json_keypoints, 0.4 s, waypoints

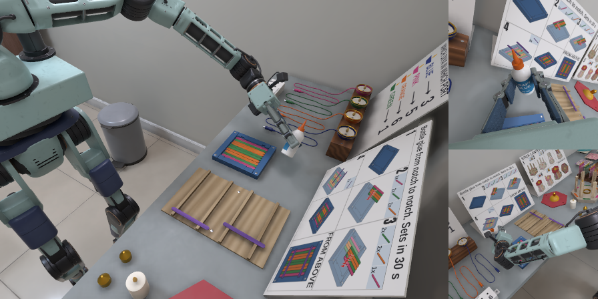R 581 452 101, 87 -31 -38, 3 -74 67, 34. Base. Camera 762 -125 606, -42 58 -69, 79 61 3
{"arm": {"points": [476.4, 489.7, 146.9, 580.1, 472.4, 82.9, 581.8, 432.3, 119.5]}, "base": [0.0, 0.0, 0.000]}

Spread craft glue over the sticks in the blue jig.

{"arm": {"points": [450.6, 485.7, 147.0, 549.9, 445.1, 88.1, 564.5, 442.7, 134.5]}, "base": [0.0, 0.4, 0.000]}
